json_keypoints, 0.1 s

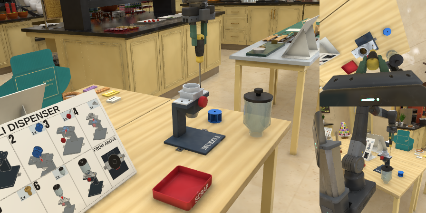R 570 -104 1124, 0 0 -100, -62 -78 0, 31. Base. Camera 281 1008 1325, 35 -86 -36, -93 -36 -6
{"arm": {"points": [570.5, -103.7, 1243.5, 586.0, -84.1, 1123.4, 554.3, -124.1, 1123.7]}, "base": [0.0, 0.0, 0.000]}

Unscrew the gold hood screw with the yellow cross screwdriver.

{"arm": {"points": [568.6, -104.2, 1243.9, 578.3, -101.0, 1123.9, 559.5, -108.6, 1123.9]}, "base": [0.0, 0.1, 0.000]}
